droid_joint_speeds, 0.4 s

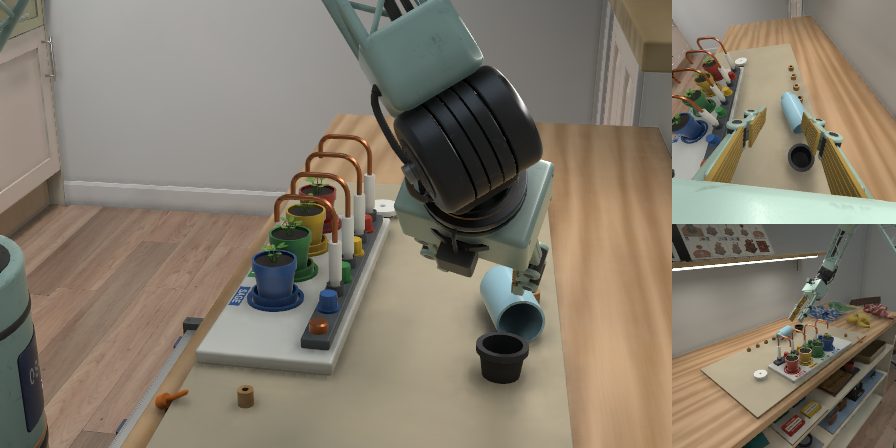R joints 47 40 101 48 73 -130, 667 -329 977, 30 71 -64, 84 -51 -18, 71. Torso joints 31. Base. Camera 347 -1257 1412, 16 91 -37, 98 -17 -1

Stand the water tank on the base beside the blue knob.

[-0.03, 0.34, -0.53, -0.13, 0.55, -0.37, 0.60, 0.000, 0.000, 0.000, 0.000]
